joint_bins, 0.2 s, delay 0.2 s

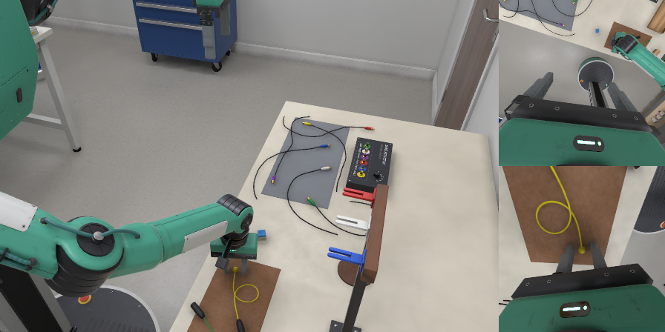R joints 53 -7 -99 47 -117 64 -34, 550 105 794, 0 -1 -100, -99 -14 0, 33. L joints -27 132 28 120 121 -68 44, 476 314 1314, 0 0 -100, 0 -100 0, 110. Torso joints 853. Camera 732 -516 1707, -17 74 -66, 98 22 -1

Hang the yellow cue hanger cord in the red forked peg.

128 128 128 129 128 128 129 0 128 128 128 128 128 128 128 255 128
